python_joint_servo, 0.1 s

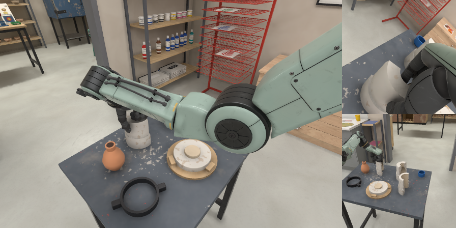R joints -19 32 62 -37 -92 86, 702 86 925, 0 1 -100, 35 -94 -1, 15, tips 20 31 148, 20 79 150, 8 52 86, -14 49 76. Torso joints 778. Base. Camera 211 344 1364, 59 -55 -59, -68 -74 1
arm.servo_j([-0.330, 0.565, 1.073, -0.640, -1.606, 1.506])
arm.gripper.move(0.015)
arm.move_thumb(0.020, 0.031, 0.148)
arm.move_index(0.020, 0.079, 0.150)
arm.move_middle(0.008, 0.052, 0.086)
arm.move_ring(-0.014, 0.049, 0.076)
torso.move(0.778)
base.move(0.000, 0.000, 0.000)

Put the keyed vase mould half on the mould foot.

arm.servo_j([-0.330, 0.566, 1.074, -0.642, -1.607, 1.506])
arm.gripper.move(0.000)
arm.move_thumb(0.022, 0.051, 0.143)
arm.move_index(0.023, 0.060, 0.144)
arm.move_middle(0.008, 0.052, 0.082)
arm.move_ring(-0.014, 0.049, 0.074)
